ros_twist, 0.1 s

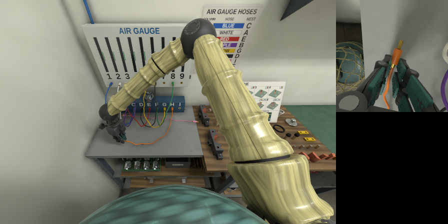R 594 185 929, 2 2 -100, 90 -43 0, 14. Base. Camera 130 -16 1564, 70 -14 -70, -19 -98 0

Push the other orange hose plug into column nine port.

twist: {linear: {x: -0.022, y: -0.104, z: 0.070}, angular: {x: 0.01, y: -0.08, z: -0.75}}
gripper: {position: 0.000}
cmd_vel: {linear: {x: 0.000, y: 0.000}, angular: {z: 0.00}}
